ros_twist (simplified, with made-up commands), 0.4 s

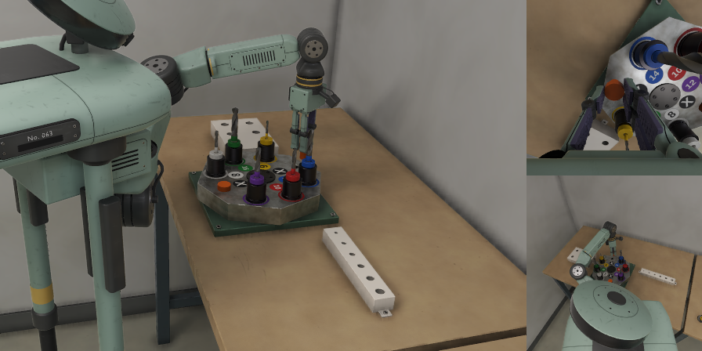R 769 32 133, 1 0 -100, -99 -16 -1, 30. Base. Camera -370 -981 787, 63 64 -44, 73 -68 5

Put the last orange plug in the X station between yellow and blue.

twist: {linear: {x: -0.022, y: 0.029, z: -0.040}, angular: {x: 0.00, y: 0.00, z: 0.00}}
gripper: {position: 0.000}
cmd_vel: {linear: {x: 0.000, y: 0.000}, angular: {z: 0.000}}
